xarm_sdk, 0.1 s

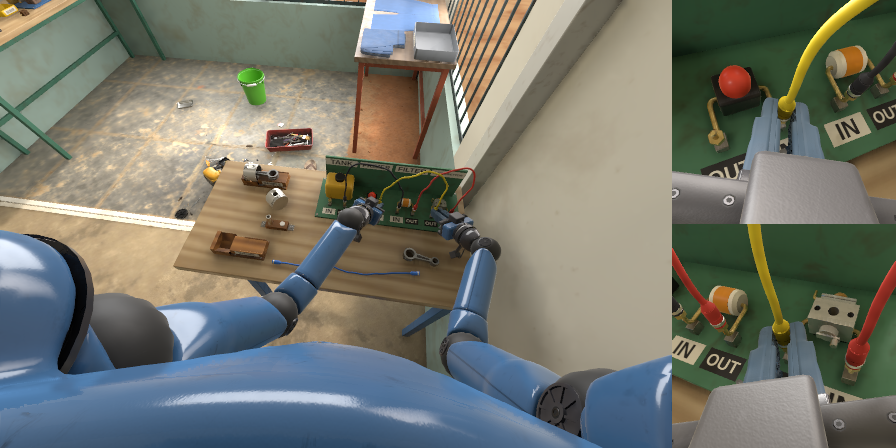R 647 -271 58, 80 42 -42, 47 -89 0, 12. L 647 -62 59, 72 -39 -58, -48 -88 0, 12. Base. Camera 99 9 807, 51 8 -85, 14 -99 0
right.set_servo_cartesian([646.9, -270.9, 57.5, -179.5, -65.2, 27.3])
right.set_gripper_position(106)
left.set_servo_cartesian([647.2, -62.4, 58.7, -179.9, -54.5, -28.6])
left.set_gripper_position(106)
base.move(0.0, 0.0, 0.0)

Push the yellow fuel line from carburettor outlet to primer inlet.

right.set_servo_cartesian([647.0, -270.9, 59.1, -179.5, -65.2, 27.3])
right.set_gripper_position(233)
left.set_servo_cartesian([647.3, -62.4, 61.2, -179.9, -54.5, -28.6])
left.set_gripper_position(232)
base.move(0.1, 0.1, 0.0)
